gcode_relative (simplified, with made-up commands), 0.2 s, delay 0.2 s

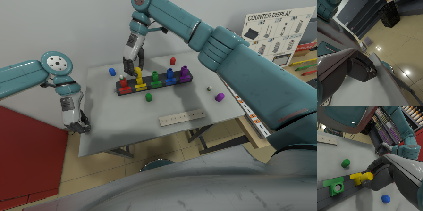R 553 -14 101, 1 -1 -100, -63 77 -1, 22, tips 15 26 124, 24 63 125, 6 63 125. L 390 225 25, -10 0 -100, 100 0 -10, 4, tips 16 -38 124, 23 -58 125, 7 -56 124. Base. Camera 185 -16 423, 48 -12 -87, -25 -97 0

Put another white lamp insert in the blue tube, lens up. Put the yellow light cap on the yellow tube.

T1 G91 G1 X0.3 Y0.4 Z0.0 A-0.2 B-0.1 C-22.5 S6.7
T2 G91 G1 X0.0 Y0.0 Z0.0 A0.0 B0.0 C0.0 S0.0
T2 M100 (index) -0.4 2.0 -1.1
T2 M100 (middle) -0.7 -0.1 1.0
